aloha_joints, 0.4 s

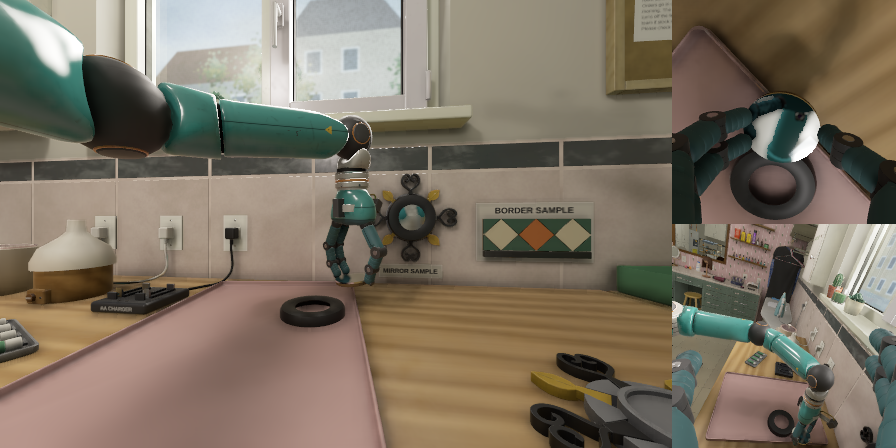R joints 84 62 17 94 130 -85 56, 426 -204 1333, 5 100 -7, 95 -2 32, 126, tips 0 -75 146, 12 74 147, -12 74 147. L joints 112 34 -69 67 -95 91 -74, 614 25 916, 11 -2 -99, -65 -76 -6, 51, tips 0 35 146, 12 -33 147, -12 -33 147. Torso joints 402. Base. Head 6 0. Camera 188 10 1002, 99 11 0, 11 -99 0
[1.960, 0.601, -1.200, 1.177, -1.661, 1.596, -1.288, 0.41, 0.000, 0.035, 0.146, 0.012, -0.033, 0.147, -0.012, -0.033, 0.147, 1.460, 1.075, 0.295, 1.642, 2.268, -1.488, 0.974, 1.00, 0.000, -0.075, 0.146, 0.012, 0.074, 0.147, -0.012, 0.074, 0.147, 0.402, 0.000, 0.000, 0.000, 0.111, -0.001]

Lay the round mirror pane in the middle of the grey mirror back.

[1.947, 0.608, -1.188, 1.511, -1.727, 1.533, -0.968, 0.29, 0.000, 0.028, 0.144, 0.012, -0.026, 0.146, -0.012, -0.026, 0.145, 1.460, 1.075, 0.295, 1.642, 2.268, -1.488, 0.974, 1.00, 0.000, -0.075, 0.146, 0.012, 0.074, 0.147, -0.012, 0.074, 0.147, 0.402, 0.000, 0.000, 0.000, 0.111, -0.001]
